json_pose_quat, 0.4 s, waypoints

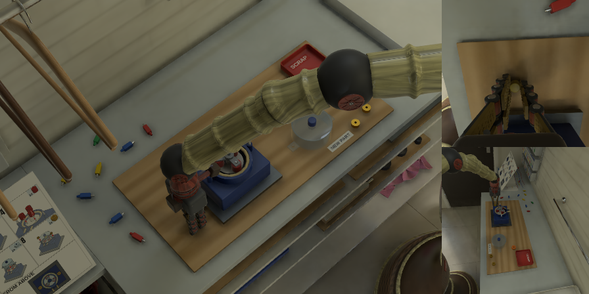R 602 519 32, -1 0 -100, 99 -17 -1, 16. Camera -20 1000 1563, 39 -38 -84, -76 -64 -7
{"arm": {"position": [0.602, 0.519, 0.032], "rotation": [0.000, -0.764, -0.645, 0.004], "gripper": 0.016}}

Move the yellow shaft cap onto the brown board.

{"arm": {"position": [0.602, 0.519, 0.031], "rotation": [0.000, -0.764, -0.645, 0.005], "gripper": 0.030}}
